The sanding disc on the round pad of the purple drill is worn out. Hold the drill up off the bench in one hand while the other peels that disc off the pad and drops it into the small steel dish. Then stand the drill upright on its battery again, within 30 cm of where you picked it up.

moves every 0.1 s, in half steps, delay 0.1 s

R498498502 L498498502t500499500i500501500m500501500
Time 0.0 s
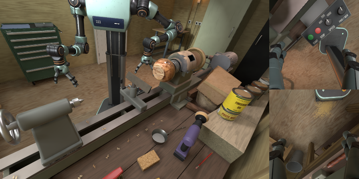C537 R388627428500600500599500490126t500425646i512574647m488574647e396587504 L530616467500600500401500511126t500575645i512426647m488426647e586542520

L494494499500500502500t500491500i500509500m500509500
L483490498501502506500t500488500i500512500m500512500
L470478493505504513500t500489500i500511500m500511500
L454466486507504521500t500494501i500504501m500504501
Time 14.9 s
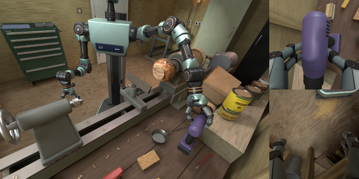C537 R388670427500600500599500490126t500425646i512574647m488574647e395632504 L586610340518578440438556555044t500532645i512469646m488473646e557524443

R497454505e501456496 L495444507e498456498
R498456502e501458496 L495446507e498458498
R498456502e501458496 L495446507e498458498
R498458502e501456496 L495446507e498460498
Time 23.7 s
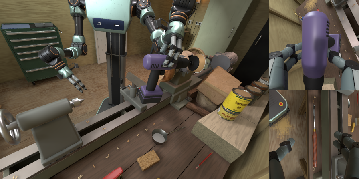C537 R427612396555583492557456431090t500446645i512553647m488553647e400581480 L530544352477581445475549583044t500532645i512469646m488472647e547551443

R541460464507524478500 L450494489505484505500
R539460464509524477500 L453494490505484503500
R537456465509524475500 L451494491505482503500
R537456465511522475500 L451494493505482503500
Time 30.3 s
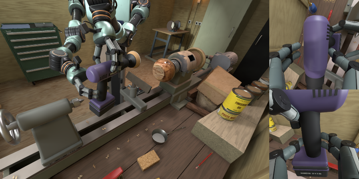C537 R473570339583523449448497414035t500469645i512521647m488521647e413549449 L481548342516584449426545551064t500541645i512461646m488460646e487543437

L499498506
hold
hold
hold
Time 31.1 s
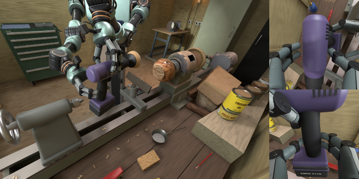C537 R473570339583523449448496414035t500469645i512521647m488521647e413549449 L481548343517584449427545551063t500541645i512461646m488460646e487543438

L493470522
L492460528
L494454530499498504500
L498452527500496508500
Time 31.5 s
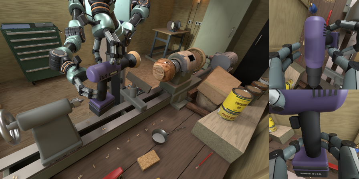C537 R473570339583523449448496414035t500469645i512521647m488521647e413549449 L480542346517584449426545550063t500541645i512461646m488460646e485543438

L506458517500492516500
R498490509503502495500 L515462505498488525500
R497490507505502493500 L524468497496486536500
R495488507506502490500 L531468493498482544500
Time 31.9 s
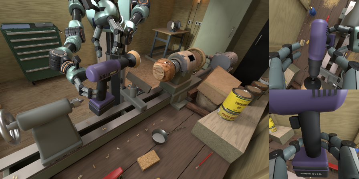C537 R473570339583522448448498415035t500469645i512521647m488521647e413549449 L482534348508585449418535545063t500541645i512461646m488460646e487540436

R491484506507504486500 L535468492498480548500
R490484509510506481500 L536468494498480548500
R487484507512506481500 L534468498498482548500
R487482505512508479500 L533468503498482548500
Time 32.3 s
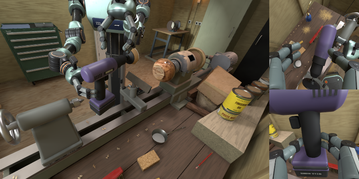C537 R472569339583517447445507417035t500469645i512521647m488521647e412551450 L489528345486584447405504531063t500541645i512461646m488460646e501538431

R486484503512508479500 L532470507500482547500
R486482503512508481500 L531472511502482547500
R487478499514508480500 L530472516503482549500
R489482498514510480500 L529474518505482550500
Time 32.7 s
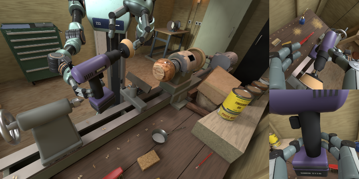C537 R469567338582511443442521421035t500469645i512521647m488521647e412553451 L495523346466575444406471518063t500541645i512461646m488460646e516539430

R489486496513510483500 L524476523507484548500
R488486494513510485500 L521480528509486547500
R490486492513512485500 L518484533509486549500
R492486492511512487500 L512488536511486549500
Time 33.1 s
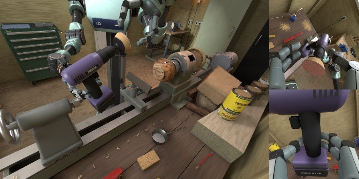C537 R467565335578507438440535428035t500469645i512521647m488522647e411553451 L501518350448563442421439506063t500541645i512461646m488460646e531543433

R494488493510512490500 L508492537514488544500
R494488493510510490500 L504494536513492540500
R495490495508508492500 L499496531511494532500
R495488497505506495500 L497498523507496521500
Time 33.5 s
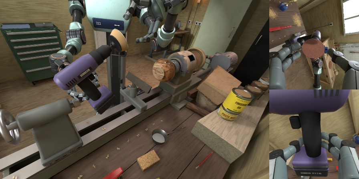C537 R466565332573507433437544436035t500470645i512522647m488522647e412553451 L502517357435549443444418493063t500541645i512461646m488460646e544549441

R498488500503504497500i500476490m500475490 L495498515505498511500
hold
hold
hold
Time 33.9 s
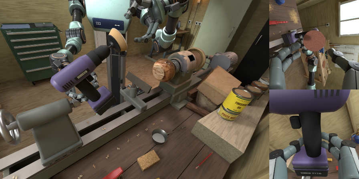C537 R466565330572508431436546439035t500470645i512522647m488522647e413551450 L502517358432546443450414490063t500541645i512461646m488460646e548551444

hold
hold
hold
L499494506
R496490509
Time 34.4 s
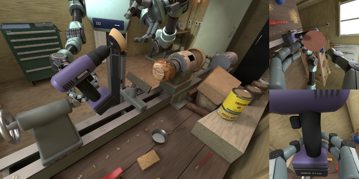C537 R466565330572508431436546439035t500470645i512522647m488522647e413551450 L502517358432546443450414490063t500541645i512461646m488460646e548551444

hold
hold
hold
L494500501
L489504498498500500500
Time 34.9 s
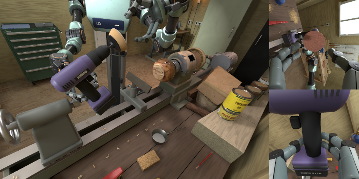C537 R466565330572508431436546439035t500470645i512522647m488522647e413552450 L502517358432546443450414490063t500541645i512461646m488460646e548550444

L480508492
L475512487
L470514486498498500500
L473512488
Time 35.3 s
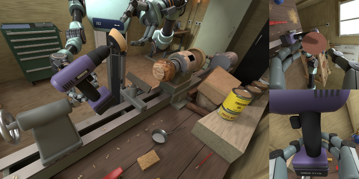C537 R466565330572508431436546439035t500470645i512522647m488522647e413552450 L498520355432546443450414490063t500541645i512461646m488460646e544552443

L477510491498500500500
L482506492
L485506495
L487504497
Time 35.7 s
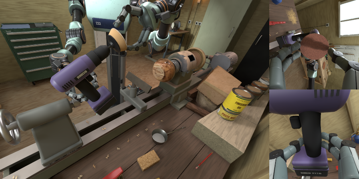C537 R466565330572508431436546439035t500470645i512522647m488522647e413552450 L494523352432545442451413491063t500541645i512461646m488460646e539553442

L490500500
L492498502
hold
Lt500499500
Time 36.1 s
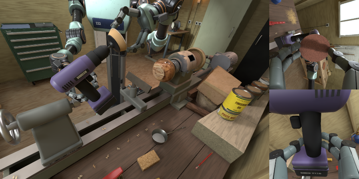C537 R466565330572508431436546439035t500470645i512522647m488522647e413552450 L493524350432545442451413491063t500541645i512461646m488460646e537554441

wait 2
Lt500495500i500505500m500505500
L497496505
Lt500495500m500505500
Lt500495500i500504500m500505500
Lt500494499i500504500
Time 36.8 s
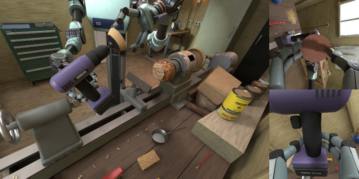C537 R466565330572508431436547439035t500470645i512522647m488522647e413552450 L493524350432545442451413491056t500537645i512465646m488464647e536554441

Lt500493499i500504500m500504499
Lt500493499i500504500m500505499
Lt500492499i500505499
Li500506499m500505499
Lt500491498i500507499m500506499
Lt500490498m500507499
Lt500489498i500508499
Lt500488498i500509499m500508499
Lt500487498m500509499
Lt500486497i500510498
Lt500485497i500511498m500510498
Lt500484496m500511498
hold
Lt500482496i500513498m500512498
L497496507500500500500
L497494507502498498500t500481495i500514497m500514497
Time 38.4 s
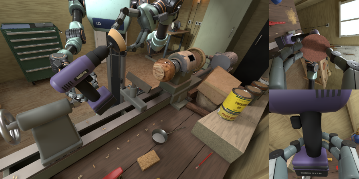C537 R466565330572508431436546439035t500471645i512523647m488523647e413552450 L493524350432545442451414491053t500536645i512465646m488466646e536554441

L500492508505498493500
L500490510506498490500
L503488512508498488500
L505488513509496486500
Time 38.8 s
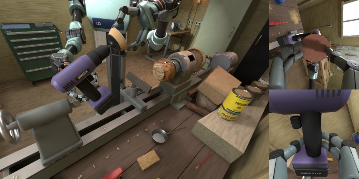C537 R466565330572508431436546439035t500470645i512523647m488523647e413552450 L493523351435550443447416487053t500535645i512465646m488465646e535552440

L505486513508496488500t500482496m500514497
L505486513504498491500
L505488513503498493500
L507490513t500483496m500513497
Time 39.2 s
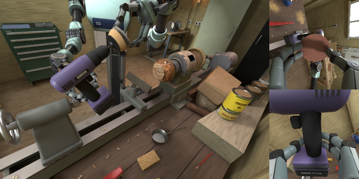C537 R466565330572508431436546439035t500470645i512523647m488523647e413552450 L495522352440557444441421482052t500535645i512465646m488466646e533549437

L505492511500500500500
L500494508
hold
hold
hold
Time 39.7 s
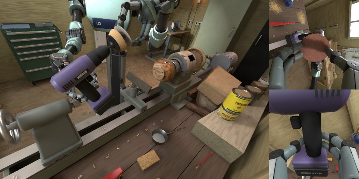C537 R466565330572508431436546439035t500470645i512523647m488523647e413552450 L496521353440558444441421482052t500535645i512465646m488466646e534548437

L504494507
L510494510502498500500
L520502508503496497500
L527514502505494497500
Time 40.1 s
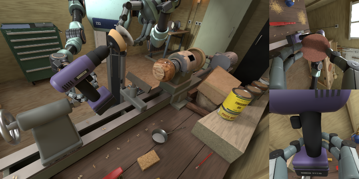C537 R466565330572508431436546439035t500470645i512523647m488523647e413552450 L498521354441558444441422480052t500535645i512465646m488466646e535548437

L538530496509492494500
L545542490513490493500i500513498m500513498
L552556484514486491500
L553566480516484490500
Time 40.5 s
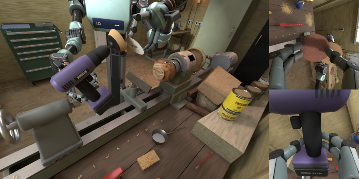C537 R466565330572508431436546439035t500470645i512523647m488523647e413552450 L506529351447565446439426471052t500535645i512465646m488465647e539548438

L553574480518484490500
L551576482518486490500
L552580486516486488500t500484497
L551580489516486488500m500512498
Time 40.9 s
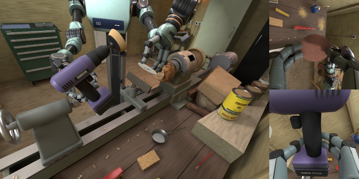C537 R466565330572508431436546439035t500470645i512523647m488523647e413552450 L519546346458576450438436455052t500535645i512465646m488466647e541549440

L549580491516486488500
R498490509 L548582493515486486500
L546586496515488486500
L543588499515490486500
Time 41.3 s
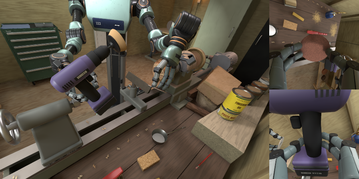C537 R466565330572508431436546439035t500470645i512523647m488523647e413552450 L530564343469584456438447442052t500535645i512465647m488465647e541551441

L537588500515490484500
L533590501514492482500
L528590504513494483500
L526590506510496481500
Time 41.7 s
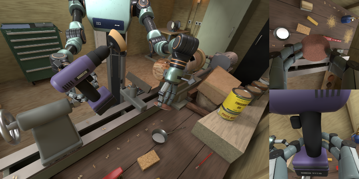C537 R466565330572508431436546439035t500470645i512523647m488523647e413552450 L538585342481592465437461433052t500534645i512465647m488465647e539551440

L523596509510500479500
L519594510509504477500
L517594513508506473500
L516592517508508472500
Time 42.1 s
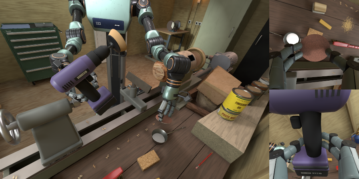C537 R466565330572508431436546439035t500470645i512523647m488523647e413552450 L544606343495596472432476431052t500534645i512465647m488465647e535552440

L517588523508512472500
L518578525508514472500
L518564527506514474500
L514548526503514479500
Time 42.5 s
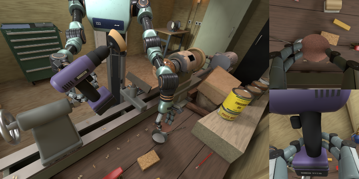C537 R466565330572508431436546439035t500470645i512523647m488523647e413552450 L549625346512597478423496436052t500534645i512465647m488465647e530551437

L511530522503510485500
L506514519502506491500t500485497i500512498
L503502514
hold
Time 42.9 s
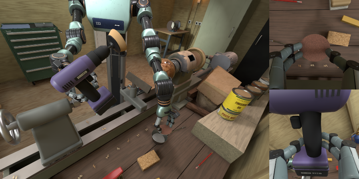C537 R466565330572508431436546439035t500470645i512523647m488523647e413552450 L551633349520596480419505442052t500534645i512465647m488465647e528549436

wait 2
L496492511
hold
L497494513
L497498515500500500500
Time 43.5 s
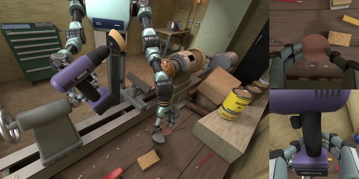C537 R466565330572508431436546439035t500470645i512523647m488523647e413552450 L552633349520596480419505442052t500534645i512465647m488465647e528549436

L501506520502500500500
L501514524
L501520531502500502500
L500524535504502501500
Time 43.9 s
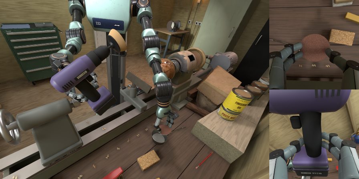C537 R466565330572508431436546439035t500470645i512523647m488523647e413552450 L552637351520596481419505442052t500534645i512465647m488465647e528550436

L502522534
L500526537504500499500
L500524537
L499520533502500502500
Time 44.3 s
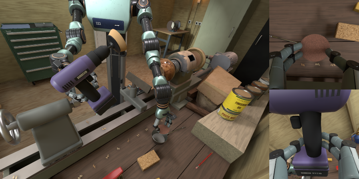C537 R466565330572508431436546439035t500470645i512523647m488523647e413552450 L553643357520597484419507442052t500534645i512465647m488465647e529554439

L501518531502502502500
L501506520
L498502517502500500500
hold
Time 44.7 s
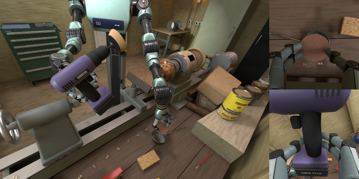C537 R466565330572508431436546439035t500470645i512523647m488523647e413552450 L553648361519597485418507443052t500534645i512465647m488465647e529558442

hold
L498494511
L498492511
hold
